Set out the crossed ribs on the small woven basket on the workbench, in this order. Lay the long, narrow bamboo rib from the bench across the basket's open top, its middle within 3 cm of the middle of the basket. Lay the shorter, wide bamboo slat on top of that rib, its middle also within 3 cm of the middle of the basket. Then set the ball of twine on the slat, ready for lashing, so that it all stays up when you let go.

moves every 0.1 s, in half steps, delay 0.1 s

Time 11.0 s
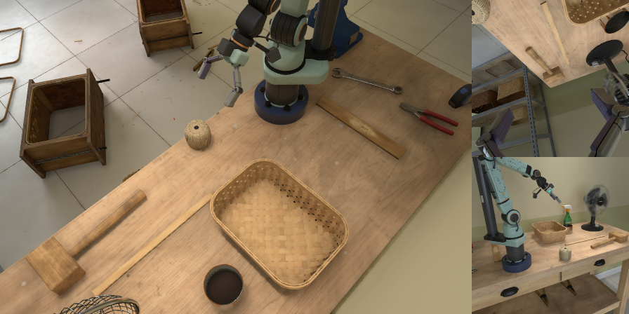C558 R485631371449576460557495418092e539570448

hold
R498504498498504498500
R493510493493510495496
R485522481484522487500
R476536472475536480497
R470546463468546474500
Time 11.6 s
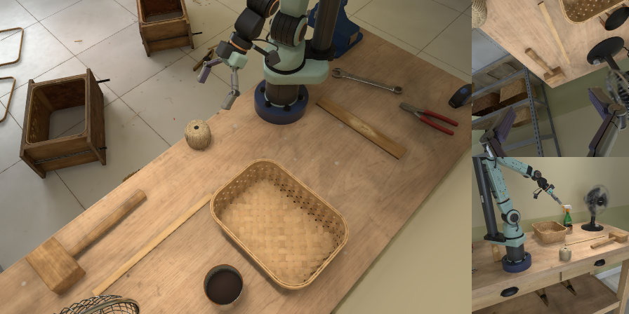C558 R483632370449576459553490416088e537570446

R466552458464552472497
R467552456462554472500
R465554456460554469497
R465554456460554469500
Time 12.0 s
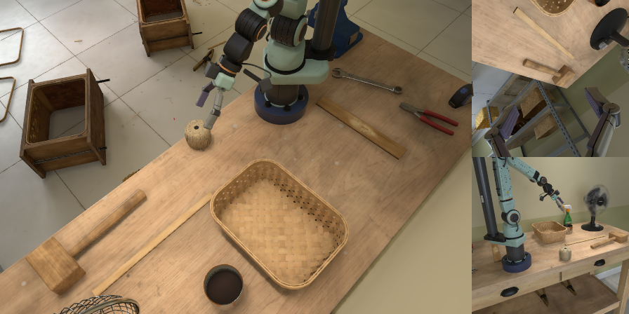C558 R478641362449576459522466409082e530568434

R465554456460554469497
R465554456462554470500
R464554458462554470497
R464554458462554470500
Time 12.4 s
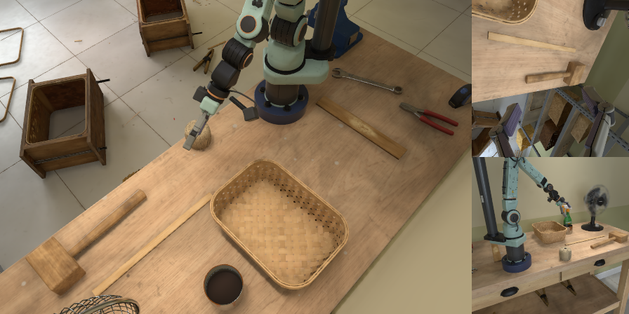C558 R472651355450576458484444419076e522570422

R464552458462554470497
R464552458463554468500
R462554457463554468497
R462554457463554468500
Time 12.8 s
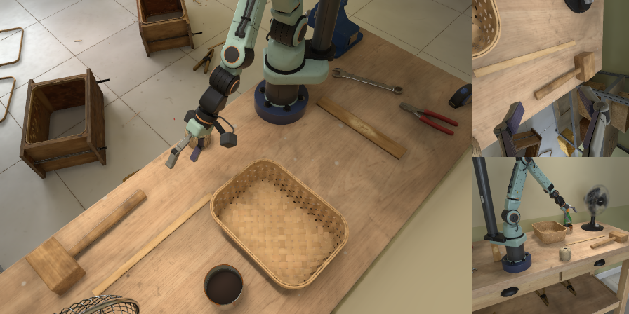C558 R465660347451576457449435444070e513574410

R464554458463554468497
R464554458463554468500
R464554458463554468497
R462554457463554468500
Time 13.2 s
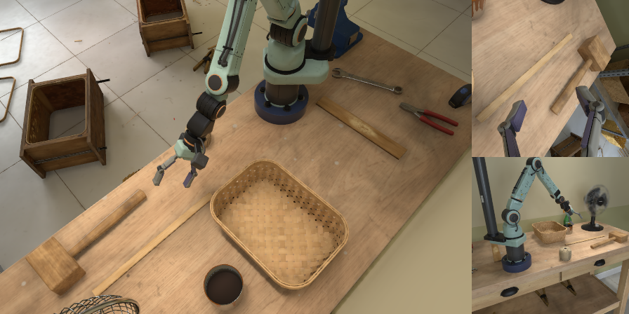C558 R459670339452576456423440480064e505581400

R462552457463554468497
R462554459463554468500e451554468
R462554459463554468496e450558470
R462554459463554468500e452560474
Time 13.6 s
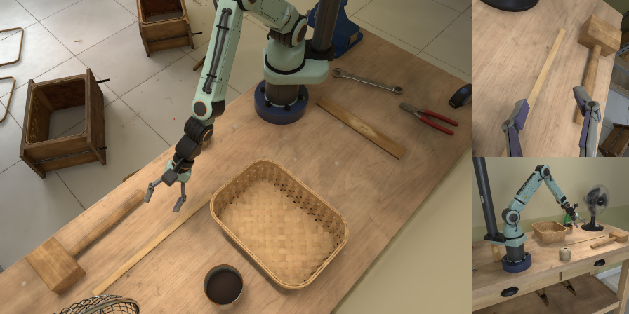C558 R452679331452576455412457520058e497590393

R462552457465554468500
R464550462467552468500
R467546464468548471500
R474536473475538478500
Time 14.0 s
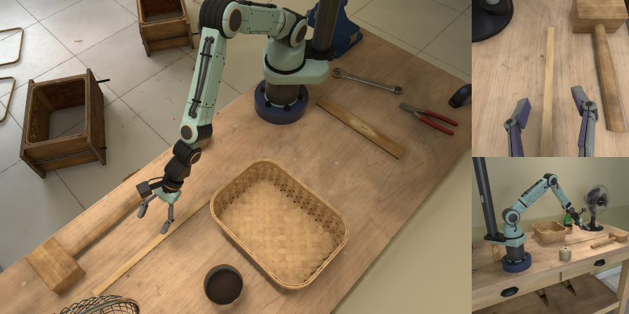C558 R445689324453576455419482556054e489601388

R483526481482526485497
R491514490489514490500
R495506495
hold
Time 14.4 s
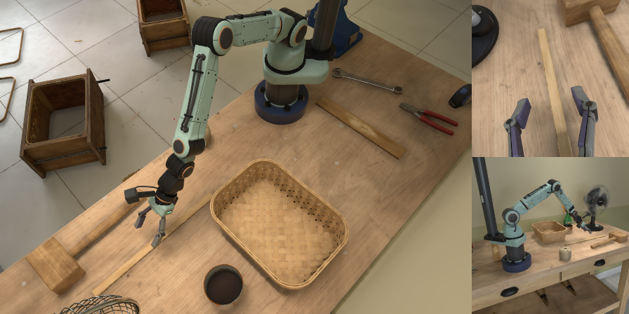C558 R442694320453576455430499571053e486608386

hold
hold
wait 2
R502512500
R502524500500500500495
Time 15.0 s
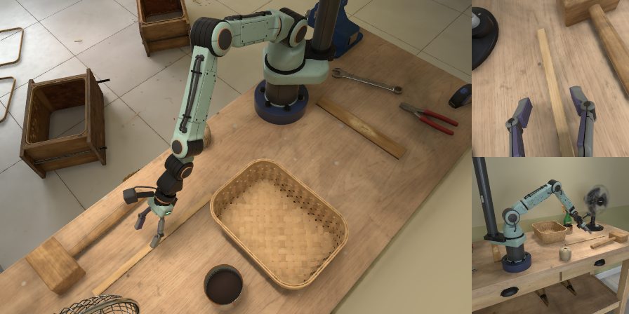C558 R441695320453576454430501572051e485609386

R502546502
R502558502500500500494
R502560502
R502550502
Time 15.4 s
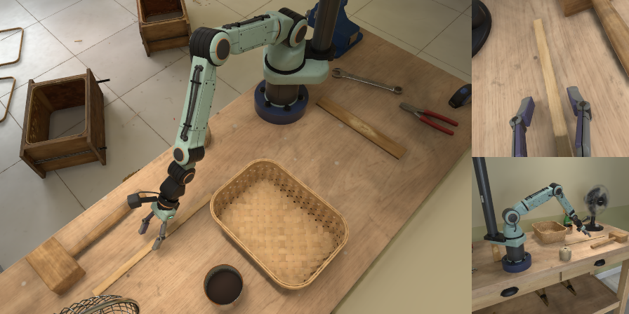C558 R442702320453576454430500572044e484613384

R502536500
R502524500
R502512500
hold
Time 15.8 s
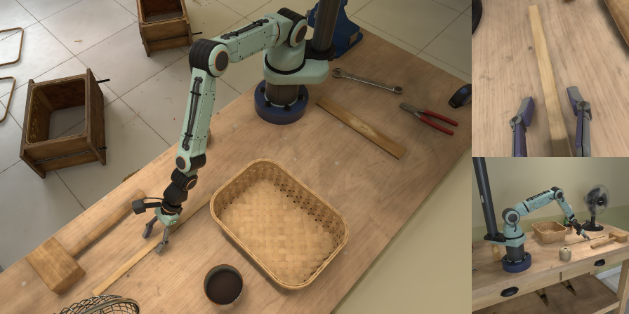C558 R442709320453576454430501572044e483618382

hold
R500500500500500500460
R500500500500500500460
R500500500500500500460
R500500500500500500460
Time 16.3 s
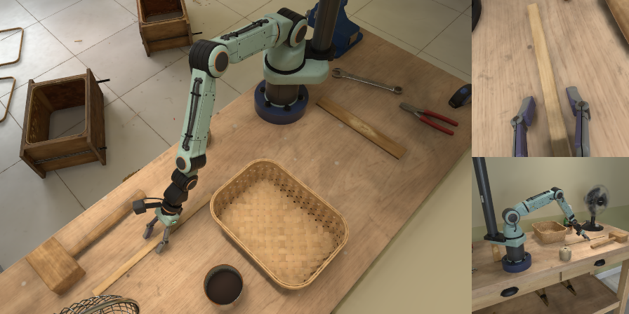C558 R442709320453576454430501572036e483619382

R500500500500500500471
hold
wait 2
R495486505500496500500
R492468511500492500500
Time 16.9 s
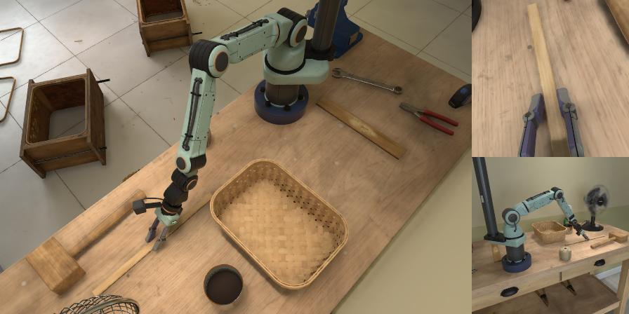C558 R442709320453576454430500572019e483619382

R489434520500480500500
R494408525500470500500
R509390530500458500500e499408569
R528390527500452500500e507410570
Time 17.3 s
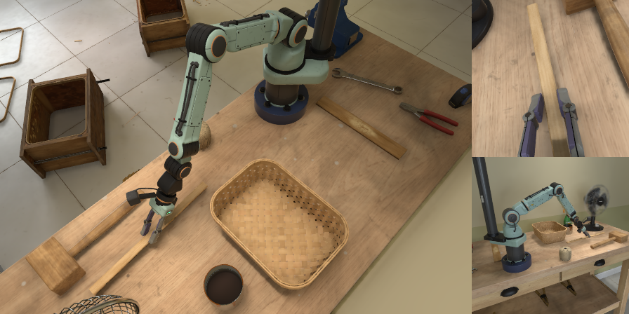C558 R441700323458576450424500564019e482610387

R549400522500446500500e513420567
R562414516500442500500
R577430513500440500500
R586444510500438500500
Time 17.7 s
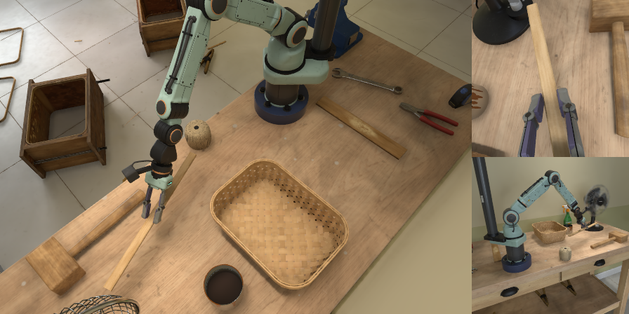C558 R448682328475575439408500538019e484595399

R592460507500438500500
R596472506500438500500
R601486502500438500500
R605496503500438500500
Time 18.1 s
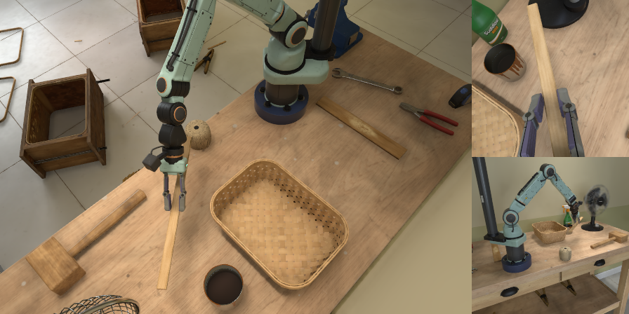C558 R463673329499575434400500502019e488589404

R608500499500440500500
R610502498500440498500
R612504494500442498500
R617506493500444498500
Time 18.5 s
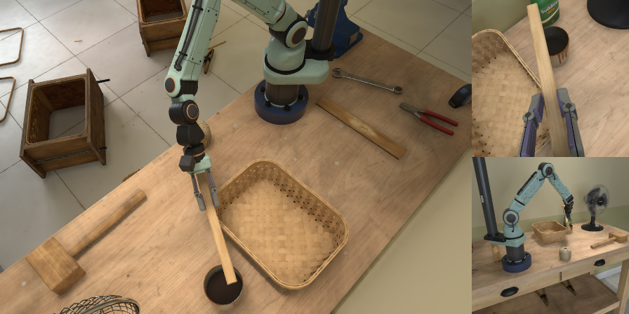C558 R482673330522575438406500465019e490588404

R623508490500448500500
R626510488500452500500
R618512487500466500500
R606514487500480500500e523504473
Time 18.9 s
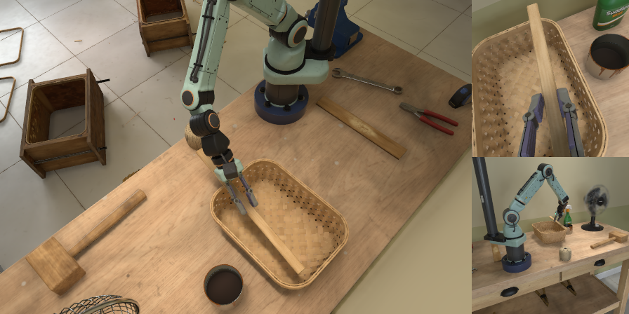C558 R503674328541575449422500437019e493588399

R577512488
R548510494
R521504497
hold
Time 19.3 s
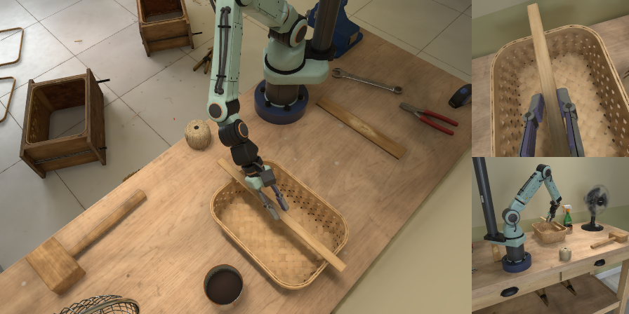C558 R518676326546575453428500430019e496589395

hold
hold
R498506500
R498514500
R498526500
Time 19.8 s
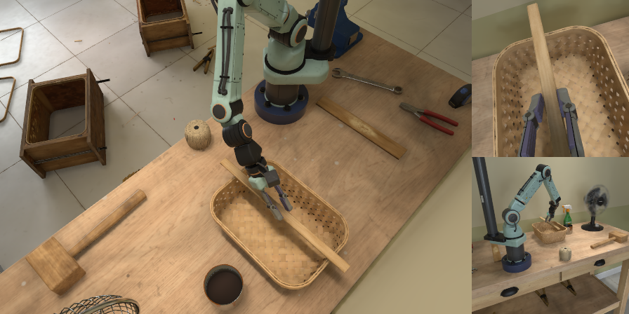C558 R519677326546575453428500430019e497589395

R500530500
R500530500
R500526500
R498518500
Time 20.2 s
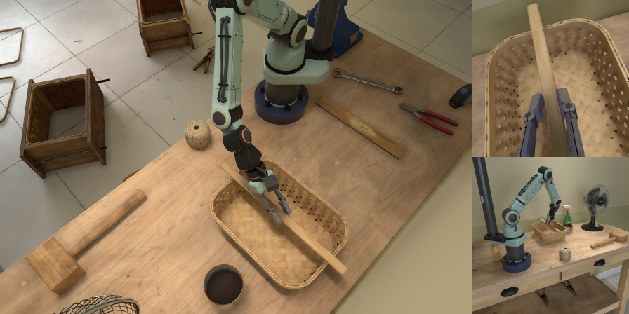C558 R519681326546575453428500430019e495592392

R500512500
hold
R500502500
hold
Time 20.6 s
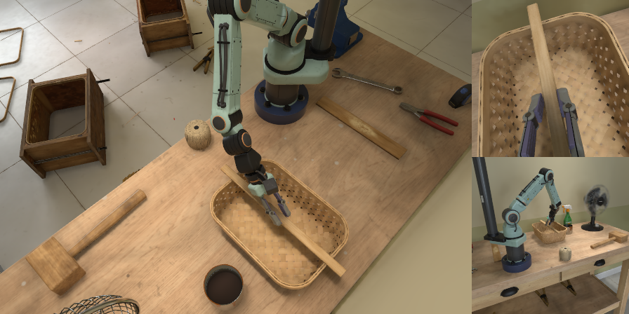C558 R519684326546575453428500430019e495593391

hold
R500502500500500500524
hold
hold
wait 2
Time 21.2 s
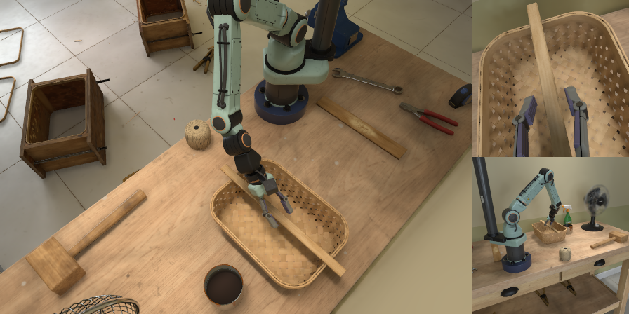C558 R519684326546575453428500430043e494594391

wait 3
R510488504
R521472509502500500503
R545448520504500503500
R566434529505500505505
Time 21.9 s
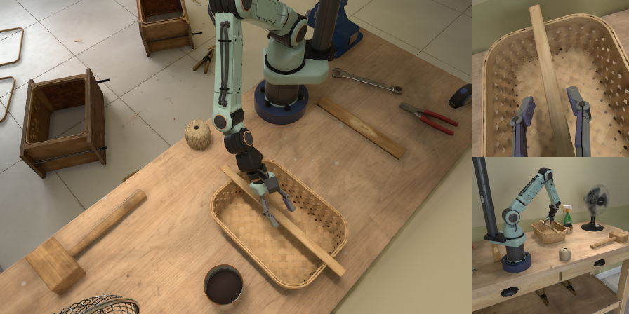C558 R521682327546576453428500430043e496592392

R590430543505500507500
R601438553507500507504
R609452562507498507500
R610468569509498508503
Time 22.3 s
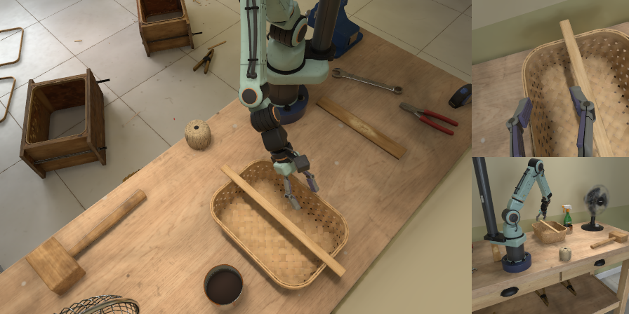C558 R534671334543579455428500431052e507581400

R609486577509498508500
R606498582511500508503
R603508588511500510500
R600512593511500510504
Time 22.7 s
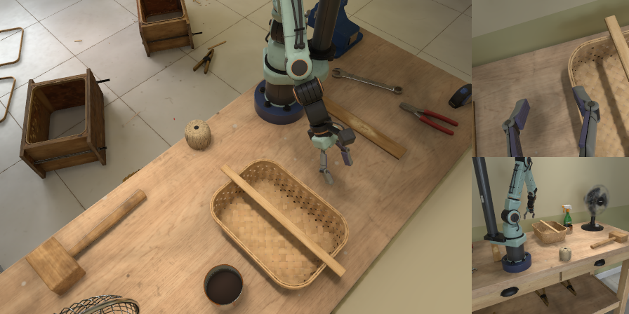C558 R554667347539583460429500430058e520574408

R595520599511498510500
R589524602511500510504
R583530603511500510500
R576536606513500510504
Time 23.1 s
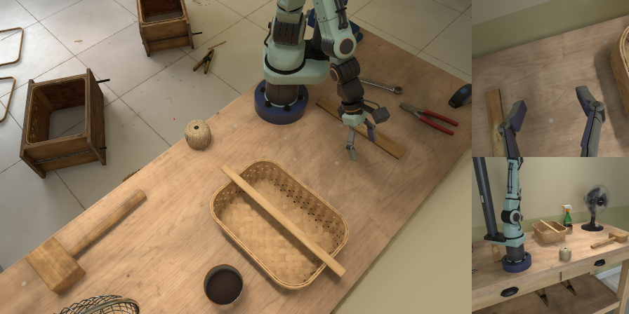C558 R571670364534587465429500430066e529571413

R572544607513498510500
R565550608513498510504
R560560607511500510500e571536439
R552566604511500510500e588548433
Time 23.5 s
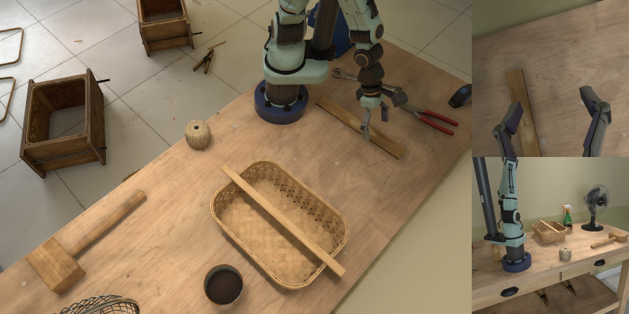C558 R583677383528592472429500430074e537573409

R543572594511500510500
R534568576509500508503
R522556552505500505500
R511540532504500503500
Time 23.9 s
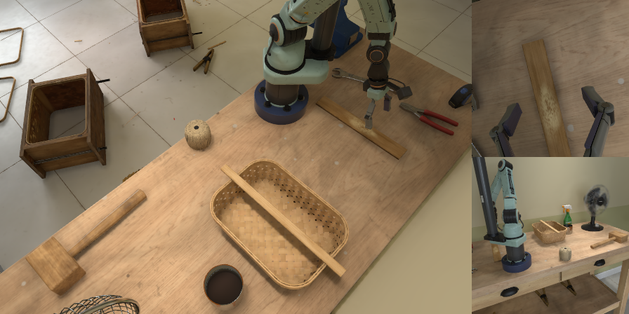C558 R591689400522595477429500430077e554583399

R506522515
hold
hold
hold
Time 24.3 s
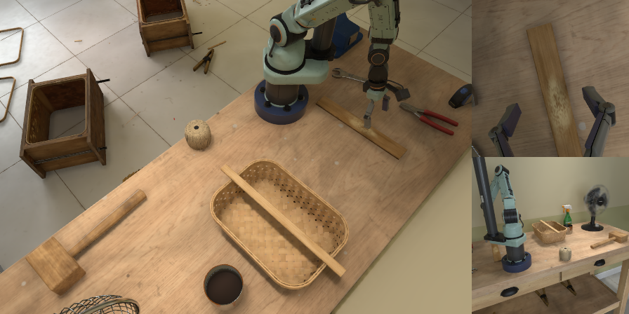C558 R593695404521595479429500430077e561588397

R498510502
R496524501500500500495
R495544503
R493556503500500500493
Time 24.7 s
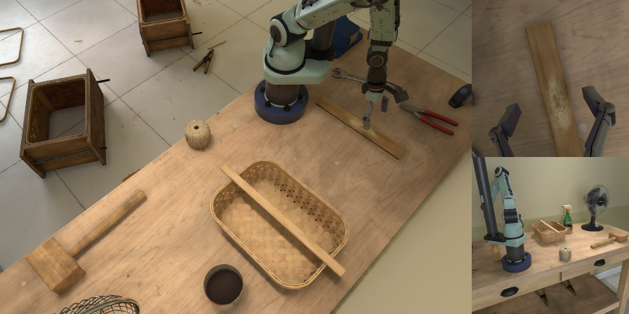C558 R593697404521595479429500430076e562589396

R493558503
R493552503
R496536501
R498524502
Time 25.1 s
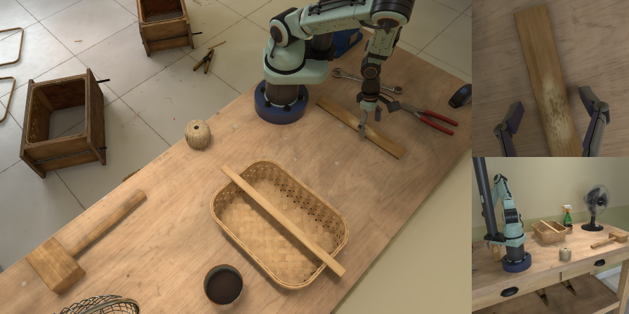C558 R592707405521595479429500430070e569599391

hold
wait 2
R500500500500500500460
R500500500500500500460
R500500500500500500460
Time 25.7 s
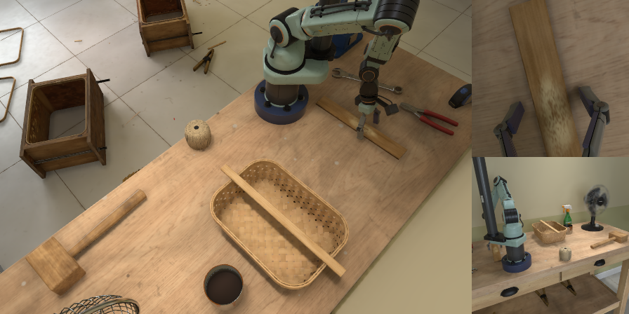C558 R591709405521595479429500430070e571602390

hold
R500500500500500500460
R500502500500500500460
R500502500500500500490
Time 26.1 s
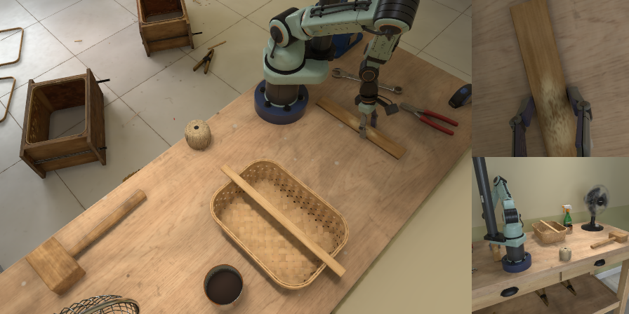C558 R591709405521595479429500430044e571602390

R500502500500500500490
R500502500500500500490
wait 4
R500486500
R499468496500502500500
R495442483500510500500
R488424464500520500500
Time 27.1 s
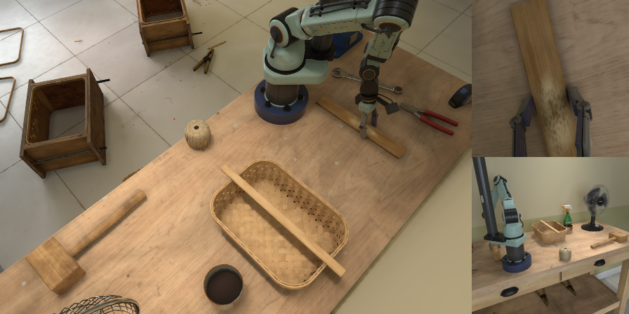C558 R591707405521595478429500430044e570599391

R480414438500532500500
R469416418500542500500
R461426404500550500500
R454436399500554500500e417454525
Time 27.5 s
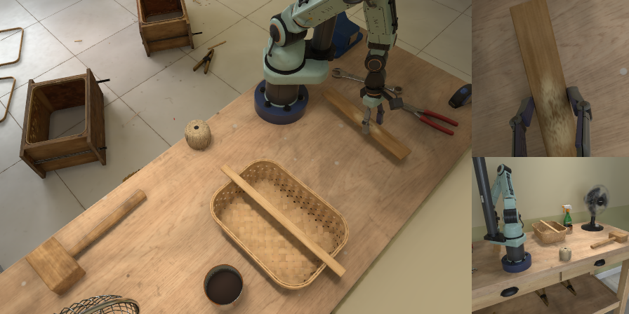C558 R588693395518595475418500443044e555585396

R448446394500554500500
R442454393500554500500
R436460394500554500500
R430464395500554502500
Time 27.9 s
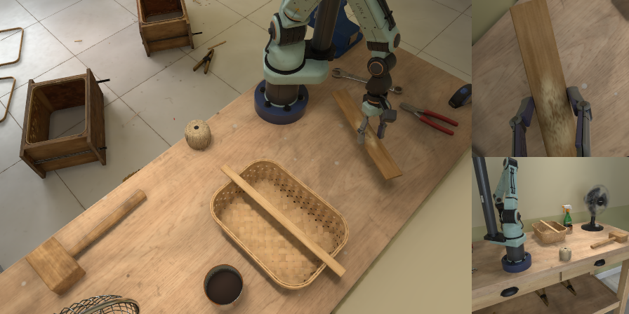C558 R580683377509595471404501472044e541578400

R423468398500552502500
R417474399500550500500
R413478403498550500500
R406482406498550500500
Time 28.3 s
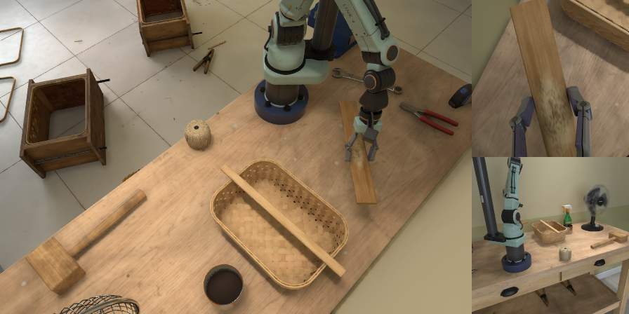C558 R567677359499596470400500504044e535577400

R401484411500548502500
R394488416500548500500
R392490419500546500500
R387496425500544500500
